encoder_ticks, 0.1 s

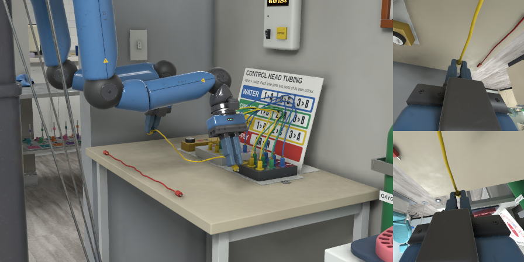R joints 3 -3 101 -26 -97 -93, 413 -331 103, -2 -43 -90, 100 -6 0, 12. L joints -21 1 97 -25 -108 -70, 411 182 103, -3 44 -90, -100 -7 0, 12. Torso joints 777. Base. Camera -380 -1514 466, 49 85 -20, 87 -50 1
2084,2016,3195,1753,942,988,12,1805,2058,3148,1766,823,1248,12,777,0,0,2048

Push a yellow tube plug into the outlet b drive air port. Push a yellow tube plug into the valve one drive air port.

2133,2069,3204,1848,880,969,0,1864,2085,3184,1853,805,1235,0,777,0,0,2048
